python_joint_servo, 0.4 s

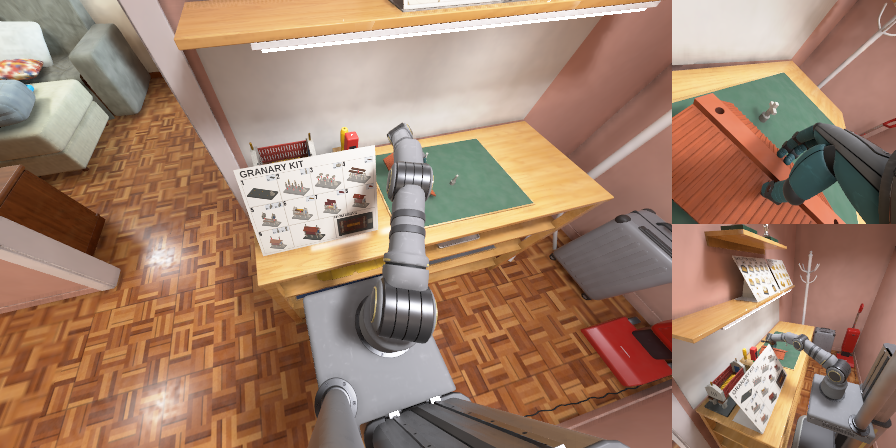R joints 24 68 -1 46 -40 54 88, 585 -333 63, 5 0 -100, -2 -100 0, 35, tips 13 16 105, 18 63 105, 3 63 105. Torso joints 579. Base. Head -15 58. Camera 7 140 717, 51 -14 -85, -26 -97 0
arm.servo_j([0.412, 1.191, -0.024, 0.800, -0.693, 0.947, 1.545])
arm.gripper.move(0.035)
arm.move_thumb(0.013, 0.016, 0.105)
arm.move_index(0.018, 0.063, 0.105)
arm.move_middle(0.003, 0.063, 0.105)
torso.move(0.579)
base.move(0.000, 0.000, 0.000)
head.move(-0.261, 1.011)

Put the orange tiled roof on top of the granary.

arm.gripper.move(0.021)
arm.move_thumb(0.013, 0.025, 0.105)
arm.move_index(0.018, 0.057, 0.105)
arm.move_middle(0.003, 0.056, 0.105)
